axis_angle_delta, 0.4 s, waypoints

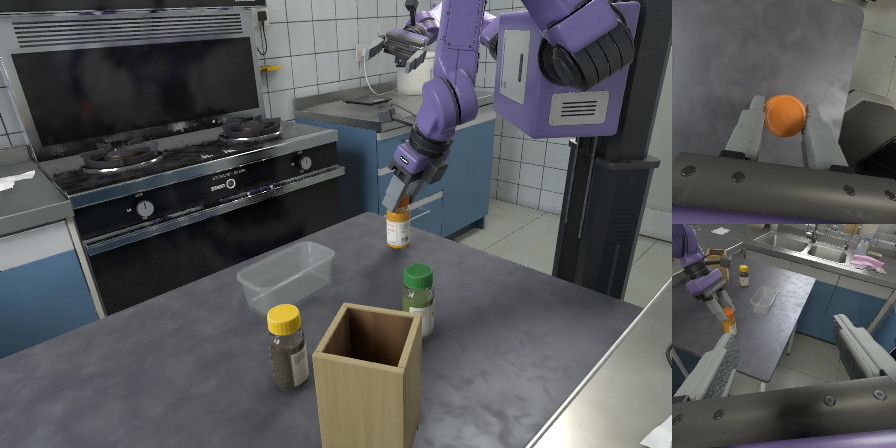R 410 -20 1068, 45 85 -27, 88 -37 31, 94. L 405 324 847, 35 -33 -87, -68 -74 1, 38. Camera 439 1091 1138, 10 -91 -40, -99 -8 -7

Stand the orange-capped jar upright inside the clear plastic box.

right position: -0.1 -0.1 0.0
left position: 6.3 4.4 5.7; rotation: 0.00 -0.03 1.00 16.7; gripper: 2.8
